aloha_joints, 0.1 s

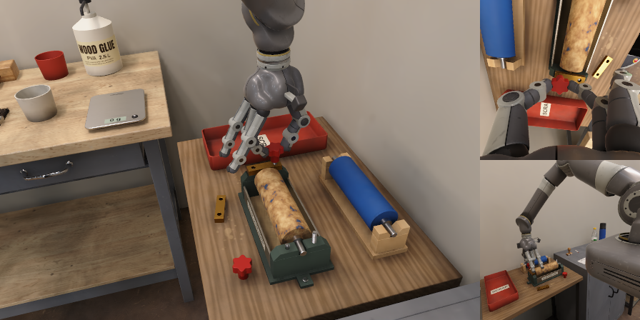R joints 6 51 26 95 -43 47 -161, 625 132 130, 0 0 -100, -100 -6 0, 26, tips 0 -26 175, 30 104 173, 0 24 178, -30 101 174. Torso joints 943. Base. Camera 389 -478 564, 21 79 -58, 95 -30 -7
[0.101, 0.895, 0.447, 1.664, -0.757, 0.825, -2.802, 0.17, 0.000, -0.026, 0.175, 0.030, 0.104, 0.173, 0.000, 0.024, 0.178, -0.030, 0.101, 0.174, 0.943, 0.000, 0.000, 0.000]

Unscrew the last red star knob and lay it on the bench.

[0.105, 0.879, 0.452, 1.667, -0.751, 0.840, -2.806, 0.07, 0.000, -0.004, 0.166, 0.030, 0.108, 0.170, 0.000, -0.010, 0.163, -0.030, 0.100, 0.175, 0.943, 0.000, 0.000, 0.000]
